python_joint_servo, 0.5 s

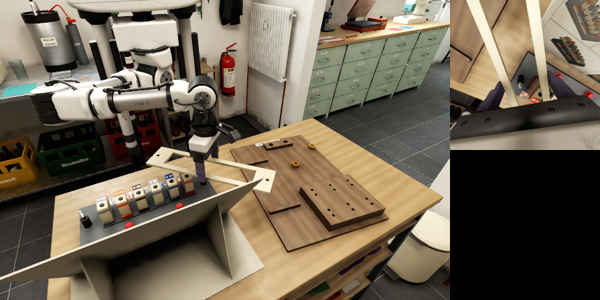R joints 51 97 -80 123 101 -94 22, 628 81 132, 0 1 -100, 78 -63 -1, 85. Torso joints 653. Base. Camera 1137 -43 579, -76 26 -60, 33 94 -1
arm.servo_j([0.885, 1.693, -1.404, 2.147, 1.769, -1.639, 0.393])
arm.gripper.move(0.085)
torso.move(0.653)
base.move(0.000, 0.000, 0.000)

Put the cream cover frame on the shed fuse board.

arm.servo_j([1.098, 1.642, -1.351, 2.181, 1.769, -1.706, -0.148])
arm.gripper.move(0.075)
